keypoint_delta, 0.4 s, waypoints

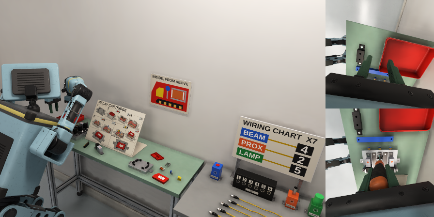R -612 793 1716, 0 100 0, 31 0 95, 29. L -788 847 1800, 0 100 -1, 50 0 87, 40. Base. Camera 979, 3 40 92, 100 -6 0

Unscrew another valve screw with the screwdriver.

R500507499523500529476500472 L500500500 B500500500
